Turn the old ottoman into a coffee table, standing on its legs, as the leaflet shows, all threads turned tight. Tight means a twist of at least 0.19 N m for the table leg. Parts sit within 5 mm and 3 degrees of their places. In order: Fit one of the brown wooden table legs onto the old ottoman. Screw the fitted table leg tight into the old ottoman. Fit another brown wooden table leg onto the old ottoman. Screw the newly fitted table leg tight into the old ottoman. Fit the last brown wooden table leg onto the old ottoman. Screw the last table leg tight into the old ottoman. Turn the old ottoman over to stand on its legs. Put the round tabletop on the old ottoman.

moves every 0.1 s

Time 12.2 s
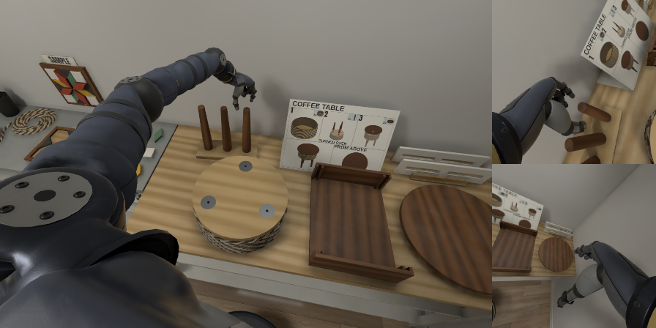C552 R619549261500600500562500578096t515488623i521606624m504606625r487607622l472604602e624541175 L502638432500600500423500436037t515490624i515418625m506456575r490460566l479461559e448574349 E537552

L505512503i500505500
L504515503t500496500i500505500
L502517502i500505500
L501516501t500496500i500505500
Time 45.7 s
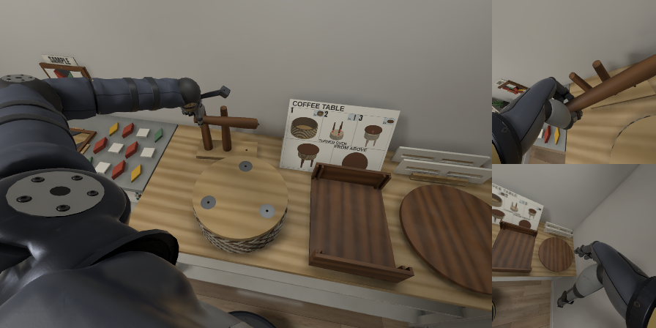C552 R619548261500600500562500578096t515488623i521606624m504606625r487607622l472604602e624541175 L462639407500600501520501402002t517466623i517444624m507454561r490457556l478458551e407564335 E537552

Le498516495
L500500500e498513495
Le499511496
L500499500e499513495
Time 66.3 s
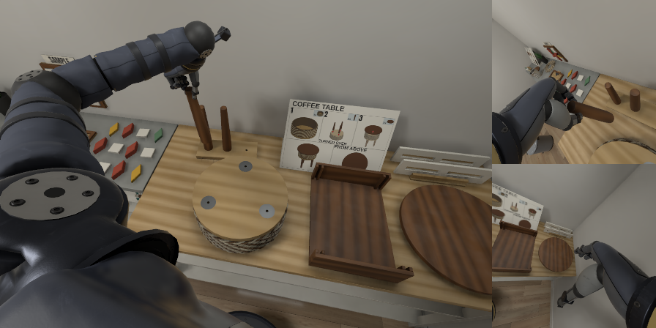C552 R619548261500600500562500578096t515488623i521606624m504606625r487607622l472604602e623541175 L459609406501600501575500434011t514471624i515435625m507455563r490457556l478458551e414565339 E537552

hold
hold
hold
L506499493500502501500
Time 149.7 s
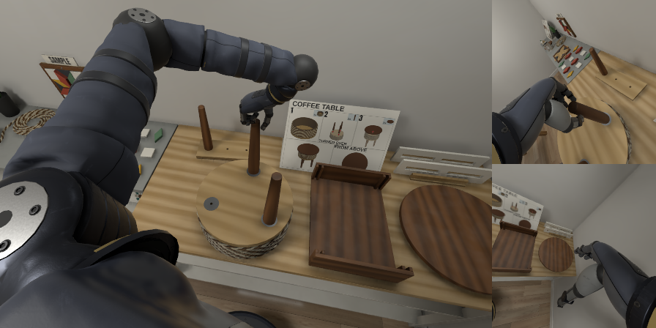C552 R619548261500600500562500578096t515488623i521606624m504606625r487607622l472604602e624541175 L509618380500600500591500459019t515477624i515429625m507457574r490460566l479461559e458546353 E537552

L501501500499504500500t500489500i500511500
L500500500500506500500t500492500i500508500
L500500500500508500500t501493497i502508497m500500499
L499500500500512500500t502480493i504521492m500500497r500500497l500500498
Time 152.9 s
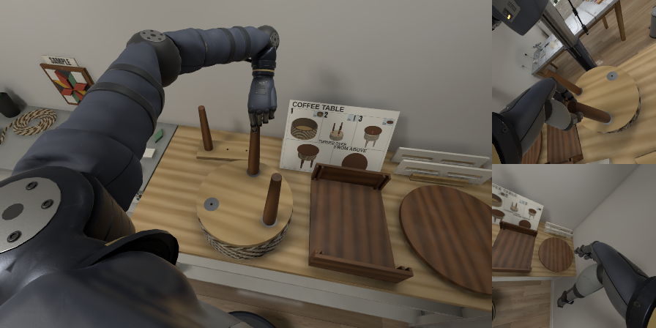C552 R619549261500600500562500578096t515488623i521606624m504606625r487607622l472604602e623541175 L509619380502600500518500598010t516471624i515435625m507455563r489457556l478459551e461554353 E537552

L500499500500509502500
hold
hold
L500499500501498500500t500480493i504521493
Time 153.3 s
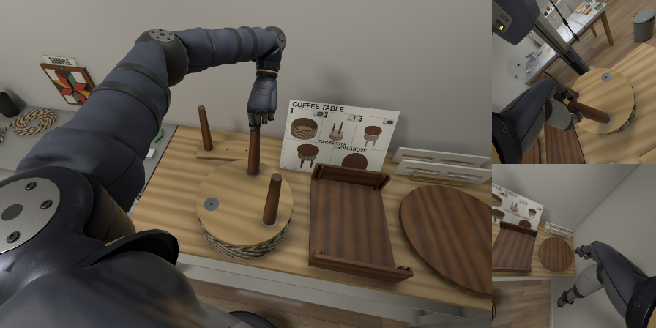C552 R619549261500600500562500578096t515488623i521606624m504606625r487607622l472604602e623541175 L509619380500600499525500597010t515471624i515435625m507455563r489457556l478459551e464554353 E537552

L500499500501496500500t500496499i501504499
L500499500500492500500t500501500i500499500
L500500500500486500500t500502500i499498500
L500500500500471500500t500503500i499497500e479499500
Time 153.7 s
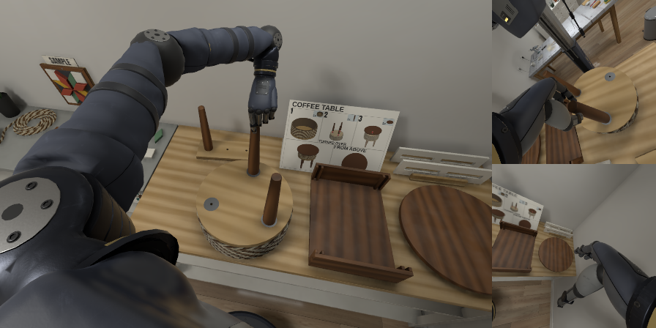C552 R619549261500600500562500578096t515488623i521606624m504606625r487607622l472604602e623541175 L509619380501600500513500599014t515473624i515433625m507455563r489457556l478459551e461555353 E537552

L499500500500457500500i500497500
L498500500500450500500t500503500
L498500500500448500500t500503500i500499500m500501504r500501504l500501502e448496492
L498499500500448499500t500502500m500502507l501502505
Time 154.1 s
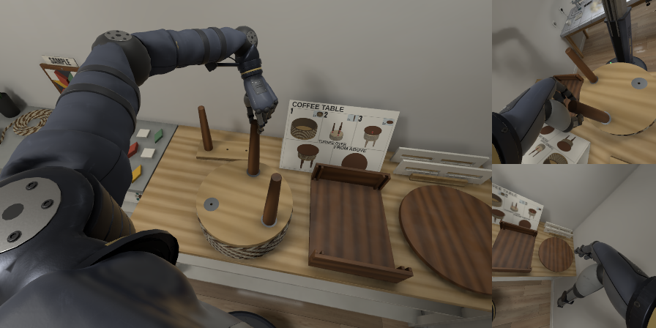C552 R619549261500600500562500578096t515488623i521606624m504606625r487607622l472604602e623541174 L509619380499600501447499585018t515476624i515430625m507455564r490457556l478459552e444554352 E537552

L499499499500449499500m500502507r500502507l500501504
Re500500499 L500500499500449499500m499500506e453493484
L501500499500450499500m499500505r500499503l500500502
L500500499500455499500m500500502r500500502e469490485
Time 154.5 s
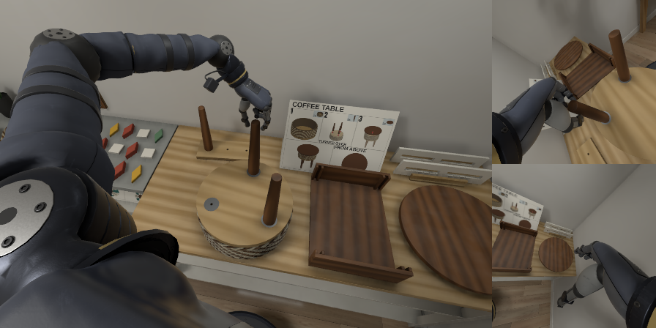C552 R619549261500600500562500578096t515488623i521606624m504606625r487607622l472604602e623541174 L509619380499600500403499525018t515477624i515430625m506457572r490459563l478460556e424551346 E537552

L500500499501461500500m500500502r500500502l501500502
L500500500501464500500l501500502
L500500499500467499500r500500501
L500500499500469499500r500501501
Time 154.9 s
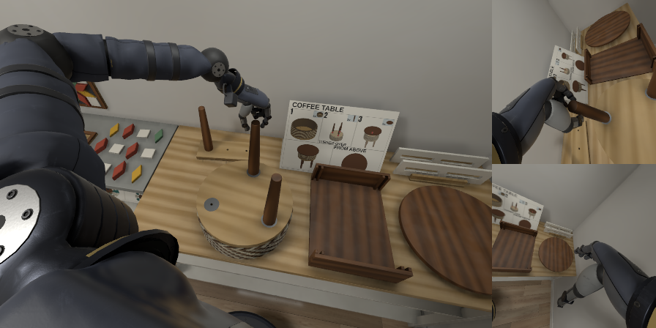C552 R619550261500600500562500578096t515488623i521606624m504606625r487607622l472604602e623541174 L509620380499600500404499471018t515477624i515430625m506457574r490459565l478460558e417548342 E537552

L501500499500469500500l500501501
L500500500500467500500
L500500501500465500500
L500499501500464500500
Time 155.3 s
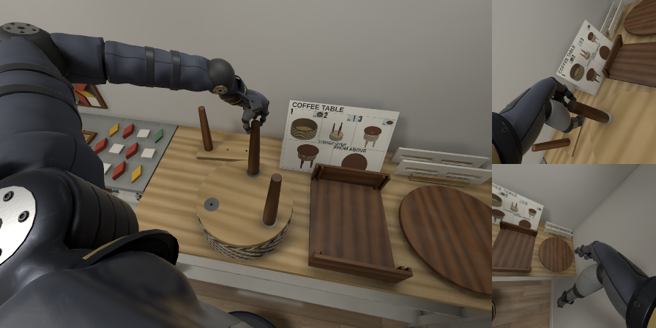C552 R619550261500600500562500578096t515488623i521606624m504606625r487607622l472604602e623541174 L509620380499600500424499435018t515477624i515430625m506457574r490460566l478461559e417547342 E537552

L501499501500459500500
L501500500500452500500
L501500500501449500500e538497517
L501500501501449501500
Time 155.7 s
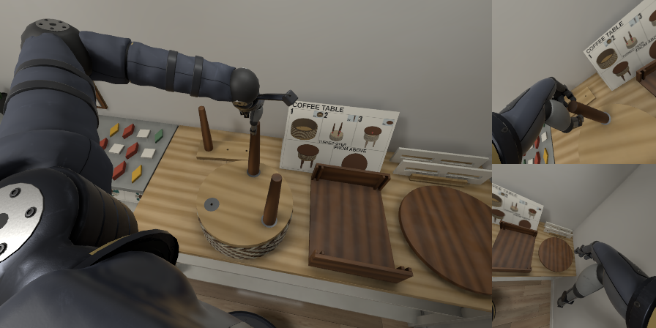C552 R619549261500600500562500578096t515488623i521606624m504606625r487607622l472604602e624541174 L509619380501600500487500401018t515477624i515430625m506457574r490460566l478461559e428547347 E537552

L501500501500448501500e547497515
L500501500499448501500
L500500500499449501500
L500500499499450501500e542506507
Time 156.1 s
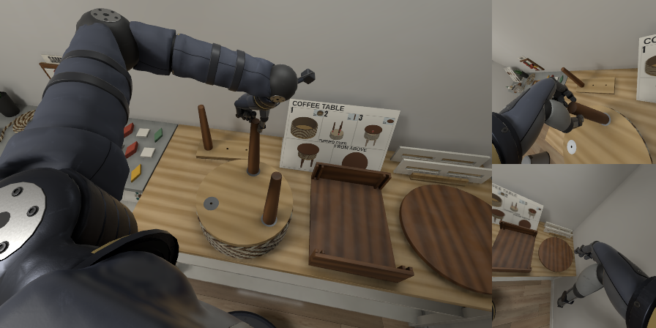C552 R619548261500600500562500578096t515488623i521606624m504606625r487607622l472604602e623541175 L509618380501600500559500419018t515477624i515430625m506457574r490460566l478461559e446547352 E537552

L500500499499456501500
L500500499499465501500
L499501498499480500500
L500500499500493500500
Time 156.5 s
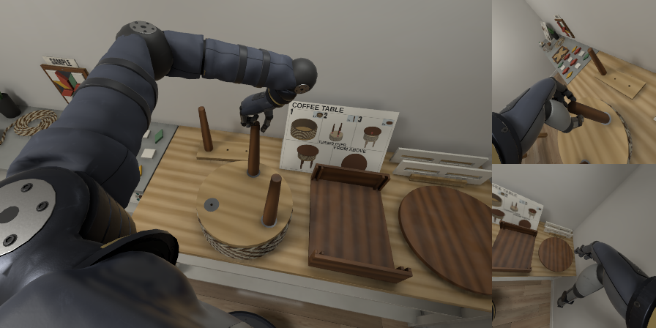C552 R619550261500600500562500578096t515488623i521606624m504606625r487607622l472604602e623542174 L509620380500600499591500458018t515477624i515430625m506457574r490460566l478461559e457551353 E537552

L499500500
hold
hold
hold
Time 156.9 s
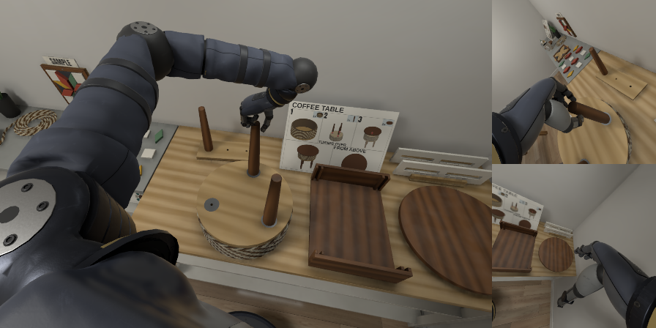C552 R619550261500600500562500578096t515488623i521606624m504606625r487607622l472604602e623542174 L509620380500600500591500459018t515477624i515430625m506457574r490460566l478461559e457551353 E537552

L500500500500501500500t500493500i500507500
L500500500500502500500t500489500i501512500
L500500500500504500500t500489500
L500500500500506500500t500493498i501508497
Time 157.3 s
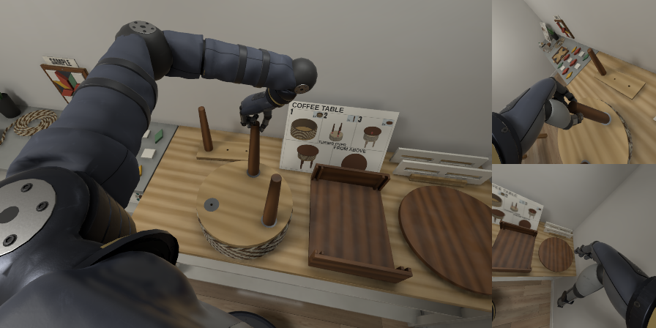C552 R619550261500600500562500578096t515488623i521606624m504606625r487607622l472604602e623542174 L509620380500600500589500455011t515472625i515434627m506457574r490460566l478461559e457551353 E537552

L500501500500508500500t502481493i504521492m500500497r500500497l501499498
L500501500500512500500t502472488i505528487e492494499
L500500501500527500500t502473489m500500497r500500497l501499497
L500499501500542500500t502471489i504529488m500500497r500500497
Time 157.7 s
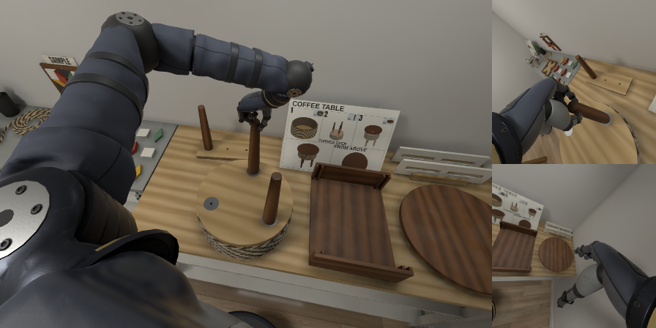C552 R619548261500600500562500578096t515488623i521606624m504606625r487607622l472604602e623541175 L509618380499600500572500430010t514471624i519436625m506457571r490460563l479460557e453548353 E537552

L500499501500550499500t504473490i502527489m500500497l501500498e460491494
L499500500500551499500t504480494i501519493m500500497r500500497l500500498
L499500500500551499500i503518494m500500497l500500498
L500500500500551500500t502477492i504522492m500500497r500499497l500500498
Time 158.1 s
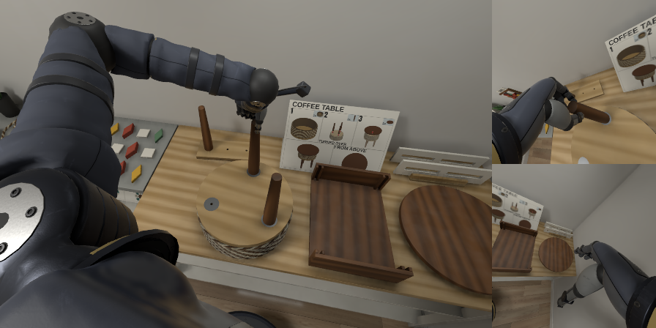C552 R619549261500600500562500578096t515488623i521606624m504606625r487607622l472604602e624541175 L509619380500600499504499400010t517472624i515436625m506456567r490460560l478460554e435547350 E537552

L500500500500551500500t501473490i505525490m500500497r500499497l500499498e458501484
L500500500500550499500t500470489i505529488m500500497l500499498
L500500500500545499500t501468487i504532486m500499498r500499498l500499498
L500500500500541499500t504471489i500529487m500499498
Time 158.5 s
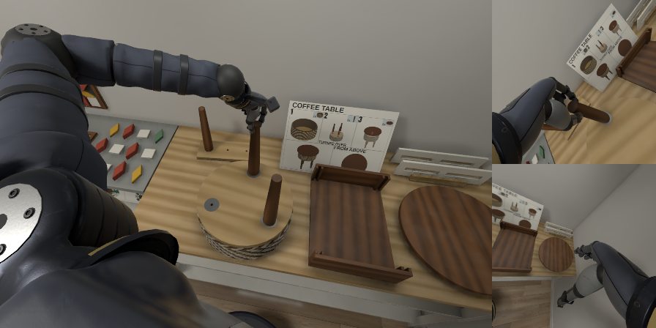C552 R619550261500600500562500578096t515488623i521606624m504606625r487607622l472604602e624542174 L509620380499600500438499421010t514471624i518436626m506456563r490459557l478459552e420548343 E537552

L500500500500537499500t505468487i502532485m500499499r500499499l500499499
L499500501500534499500t505466485i504533484r500498499
L499500501499532500500t504468487i506531486
L499500501500531500500t503474491i504525490
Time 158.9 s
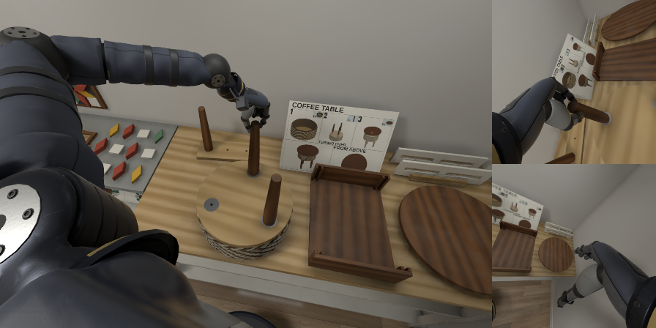C552 R619550261500600500562500578096t515488623i521606624m504606625r487607622l472604602e623542174 L509620380500600500410500456010t517471624i516436625m506455563r490457556l478458551e416549342 E537552

L500500501500531500500t502471489i505529488
L500500500500532500500t501468487i506531486
L500500500500534500500t501466485i505533484
L500500500499540500500
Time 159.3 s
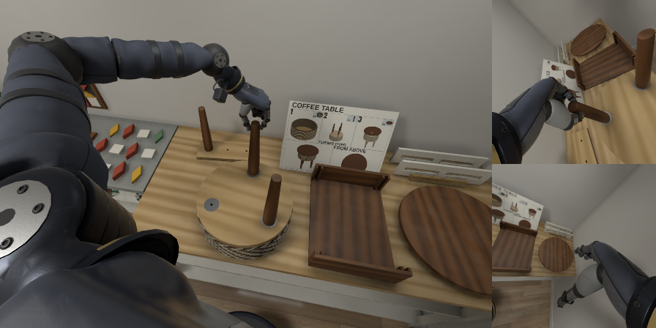C552 R619550261500600500562500578096t515488623i521606624m504606625r487607622l472604602e623542174 L509620380500600501400500509010t519471624i515435625m506455563r490457556l478458551e420551344 E537552

L500500500499546500500t500467486e530507515
L500500500500549500500
L500500500500551500500
L500500500500552500500e549504514
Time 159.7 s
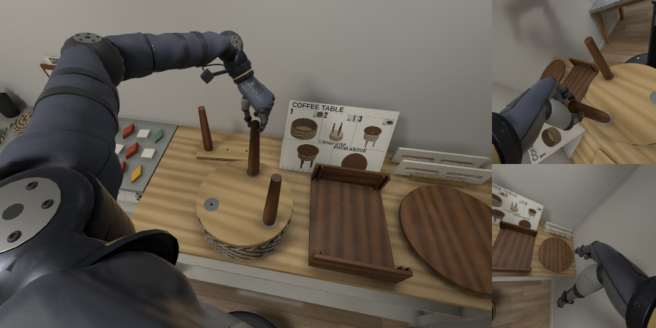C552 R619550261500600500562500578096t515488623i521606624m504606625r487607622l472604602e623541174 L509620380501600500431500573010t518471624i516435625m506455563r490457556l478458551e435554350 E537552

L500500500500552501500
L499500500500552501500
L499500500500551501500e549499505
L499500500500544502500
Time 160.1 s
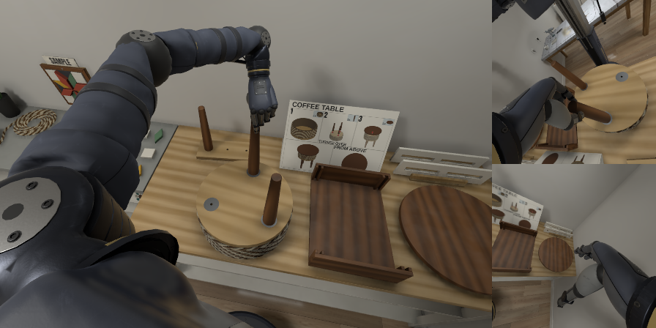C552 R619549261500600500562500578096t515488623i521606624m504606625r487607622l472604602e623541174 L509619380502600500499500600010t518471624i516435625m506455563r490457556l478458551e455555353 E537552

L499500500500536502500
L499500500500522501500t499467486i506534484
L499500501500509501500
hold
